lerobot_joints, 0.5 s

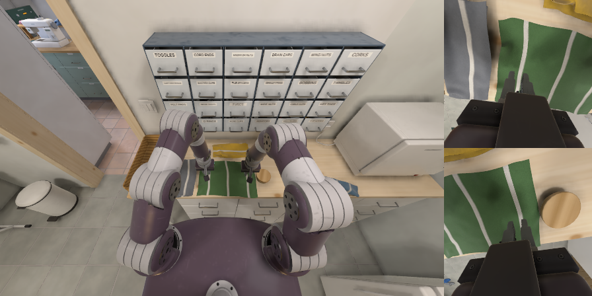R joints -7 20 57 82 -5 14 13, 433 -148 70, 12 -1 -99, -1 -100 1, 16. L joints -16 47 13 107 -17 7 32, 447 89 65, 13 0 -99, 0 -100 0, 16. Torso joints 809. Base. Head 0 52. Camera 19 0 828, 62 0 -78, 0 -100 0
{"right_j1.pos": -7.1, "right_j2.pos": 19.8, "right_j3.pos": 57.4, "right_j4.pos": 81.7, "right_j5.pos": -5.5, "right_j6.pos": 14.1, "right_j7.pos": 12.8, "right_grip.pos": 17, "left_j1.pos": -15.6, "left_j2.pos": 46.6, "left_j3.pos": 12.9, "left_j4.pos": 106.5, "left_j5.pos": -16.8, "left_j6.pos": 6.8, "left_j7.pos": 32.0, "left_grip.pos": 17, "t1.pos": 808.7, "forward.pos": 0.0, "left.pos": 0.0, "turn_left.pos": 0.0, "pan.pos": 0.0, "tilt.pos": 51.5}

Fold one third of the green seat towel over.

{"right_j1.pos": -11.0, "right_j2.pos": 28.2, "right_j3.pos": 52.2, "right_j4.pos": 70.7, "right_j5.pos": -8.2, "right_j6.pos": 17.8, "right_j7.pos": 19.1, "right_grip.pos": 26, "left_j1.pos": -25.0, "left_j2.pos": 32.6, "left_j3.pos": 32.0, "left_j4.pos": 106.0, "left_j5.pos": -29.8, "left_j6.pos": 4.9, "left_j7.pos": 54.4, "left_grip.pos": 26, "t1.pos": 808.7, "forward.pos": 0.0, "left.pos": -0.1, "turn_left.pos": 0.0, "pan.pos": 0.0, "tilt.pos": 51.5}
